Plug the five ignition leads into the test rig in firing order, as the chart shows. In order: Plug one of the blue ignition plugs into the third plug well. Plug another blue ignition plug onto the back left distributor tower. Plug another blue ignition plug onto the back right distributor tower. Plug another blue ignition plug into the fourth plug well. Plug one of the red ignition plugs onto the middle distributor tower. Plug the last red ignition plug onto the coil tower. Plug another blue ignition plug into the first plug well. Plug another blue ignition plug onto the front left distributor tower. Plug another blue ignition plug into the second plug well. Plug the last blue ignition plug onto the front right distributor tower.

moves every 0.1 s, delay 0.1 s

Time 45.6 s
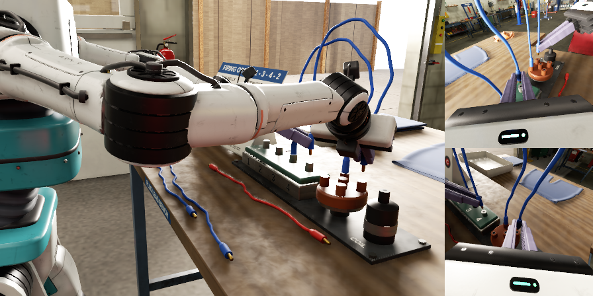C516 R569560437544556571585500447013e480520344 L549563471582539459455500411014e440526550

hold
hold
hold
hold
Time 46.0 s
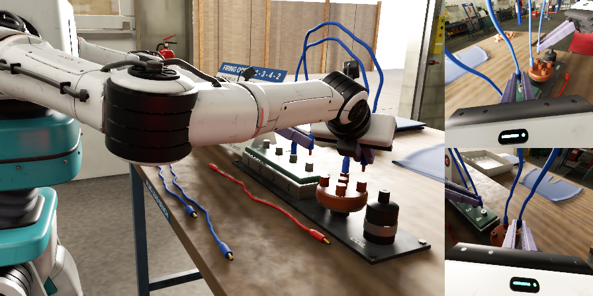C516 R569560437544556570585500447013e480520344 L549563471582539459455500411014e440526550

hold
hold
hold
hold
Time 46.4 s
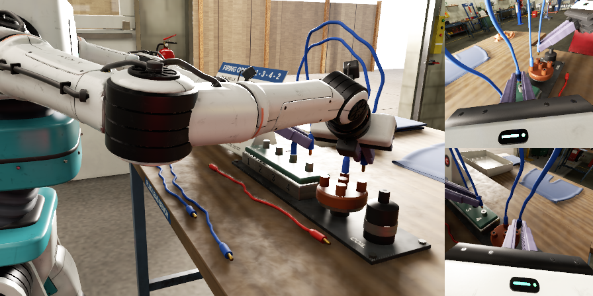C516 R569560437544556570585500447013e480520344 L549563471582539459455500411014e440526550

hold
hold
hold
hold
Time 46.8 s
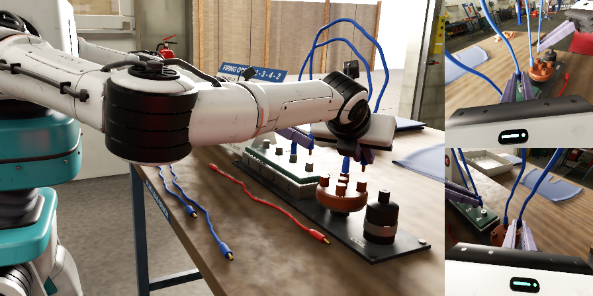C516 R569560437544556570585500447013e480520344 L549563471582539459455500411014e440526550

hold
hold
hold
hold
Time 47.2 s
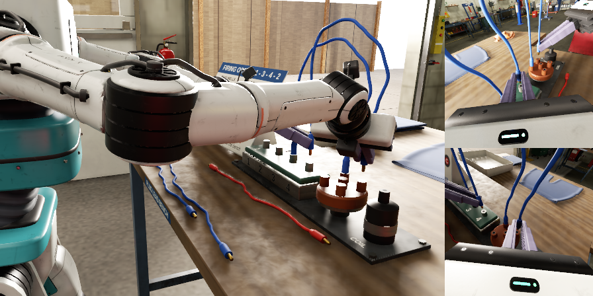C516 R569560437544556570585500447013e480520344 L549563471582539459455500411014e440526550

hold
hold
hold
hold
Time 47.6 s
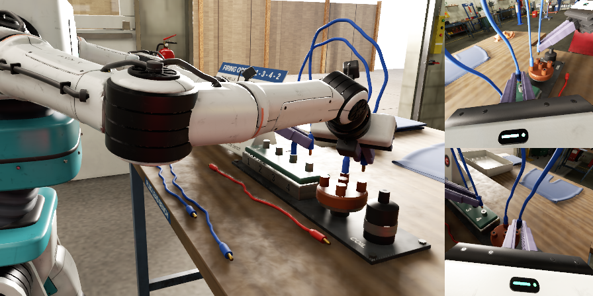C516 R569560437544556570585500447013e480520344 L549563471582539459455500411014e440526550

hold
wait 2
R500503500 L501502499
R500506501 L501505499501500501500
R500508502 L500507499
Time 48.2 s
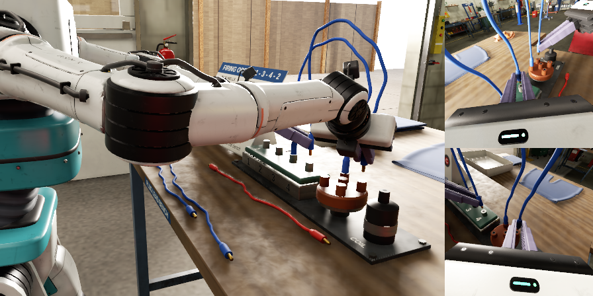C516 R569561437544556570585500447013e480520344 L550563471582539459455500411014e440527550

R500508501 L500507500
R500508500 L500507500500500501500
R500507500 L500506500
R500508500 L500507500
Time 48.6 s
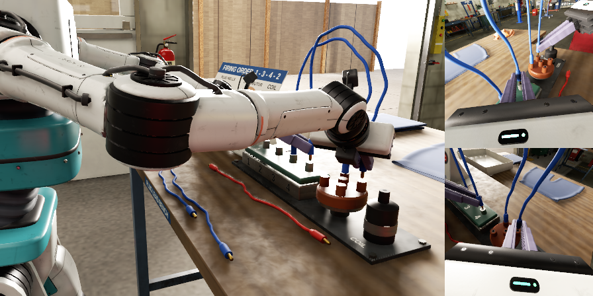C516 R569565437544556570585500447013e480522344 L550566471582541459455500411014e440528549

R500508500 L500509500
R500509500 L500509500
R500510500 L501510500
R500509500 L501509500
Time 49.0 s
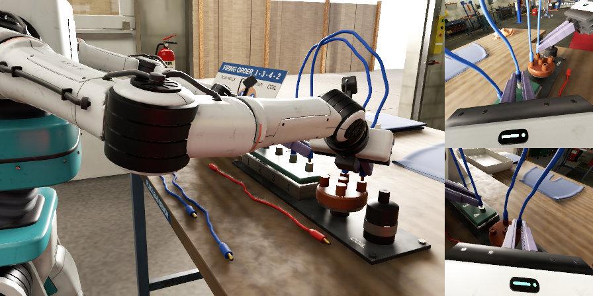C516 R569567437544555570585499447013e480523344 L549569471582540459455500411014e440530549

hold
hold
hold
hold
R499510500500500501500 L500510499500500499500
